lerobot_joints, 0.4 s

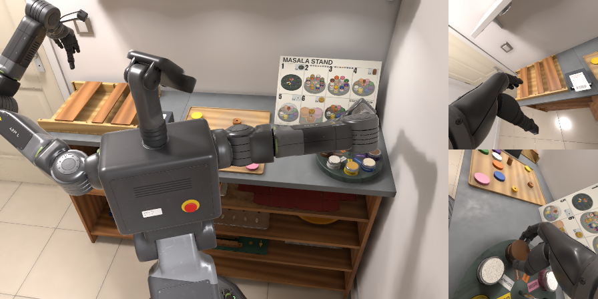R joints 70 103 -95 77 139 -56 -81, 267 -628 72, -5 -1 -100, 83 56 -4, 44, tips 16 17 124, 24 76 125, 6 75 125, -10 43 55, -22 42 51. L joints 112 45 -65 90 79 -102 41, 493 242 466, 1 0 -100, -100 2 -1, 96, tips 15 12 123, 21 -106 124, 4 -106 125, -13 -107 122, -28 -104 102. Torso joints 341. Base. Camera -759 -54 1053, 74 -12 -66, -20 -98 -5
{"right_j1.pos": 69.6, "right_j2.pos": 103.0, "right_j3.pos": -94.9, "right_j4.pos": 77.4, "right_j5.pos": 138.6, "right_j6.pos": -55.9, "right_j7.pos": -80.5, "right_grip.pos": 46, "right_thumb_x.pos": 16.1, "right_thumb_y.pos": 16.5, "right_thumb_z.pos": 124.3, "right_index_x.pos": 24.0, "right_index_y.pos": 76.3, "right_index_z.pos": 125.2, "right_middle_x.pos": 5.9, "right_middle_y.pos": 75.2, "right_middle_z.pos": 124.8, "right_ring_x.pos": -9.9, "right_ring_y.pos": 43.4, "right_ring_z.pos": 55.4, "right_little_x.pos": -22.0, "right_little_y.pos": 41.6, "right_little_z.pos": 50.6, "left_j1.pos": 111.7, "left_j2.pos": 44.9, "left_j3.pos": -65.2, "left_j4.pos": 90.0, "left_j5.pos": 78.8, "left_j6.pos": -102.4, "left_j7.pos": 40.6, "left_grip.pos": 100, "left_thumb_x.pos": 15.1, "left_thumb_y.pos": 12.0, "left_thumb_z.pos": 123.1, "left_index_x.pos": 21.1, "left_index_y.pos": -105.7, "left_index_z.pos": 124.2, "left_middle_x.pos": 4.0, "left_middle_y.pos": -106.2, "left_middle_z.pos": 125.3, "left_ring_x.pos": -12.5, "left_ring_y.pos": -106.9, "left_ring_z.pos": 121.5, "left_little_x.pos": -28.1, "left_little_y.pos": -104.4, "left_little_z.pos": 102.2, "t1.pos": 341.0, "forward.pos": 0.0, "left.pos": 0.0, "turn_left.pos": 0.0}

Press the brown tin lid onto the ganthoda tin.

{"right_j1.pos": 69.5, "right_j2.pos": 102.8, "right_j3.pos": -95.5, "right_j4.pos": 77.2, "right_j5.pos": 139.0, "right_j6.pos": -55.3, "right_j7.pos": -81.1, "right_grip.pos": 44, "right_thumb_x.pos": 15.7, "right_thumb_y.pos": 15.8, "right_thumb_z.pos": 124.3, "right_index_x.pos": 23.6, "right_index_y.pos": 76.9, "right_index_z.pos": 125.2, "right_middle_x.pos": 6.0, "right_middle_y.pos": 75.4, "right_middle_z.pos": 125.0, "right_ring_x.pos": -10.2, "right_ring_y.pos": 42.8, "right_ring_z.pos": 55.8, "right_little_x.pos": -21.7, "right_little_y.pos": 41.6, "right_little_z.pos": 50.7, "left_j1.pos": 111.7, "left_j2.pos": 44.9, "left_j3.pos": -65.2, "left_j4.pos": 90.1, "left_j5.pos": 78.8, "left_j6.pos": -102.4, "left_j7.pos": 40.6, "left_grip.pos": 100, "left_thumb_x.pos": 15.1, "left_thumb_y.pos": 12.0, "left_thumb_z.pos": 123.1, "left_index_x.pos": 21.1, "left_index_y.pos": -105.7, "left_index_z.pos": 124.2, "left_middle_x.pos": 4.0, "left_middle_y.pos": -106.2, "left_middle_z.pos": 125.3, "left_ring_x.pos": -12.5, "left_ring_y.pos": -106.9, "left_ring_z.pos": 121.5, "left_little_x.pos": -28.1, "left_little_y.pos": -104.4, "left_little_z.pos": 102.2, "t1.pos": 341.1, "forward.pos": -0.2, "left.pos": 0.0, "turn_left.pos": 0.0}
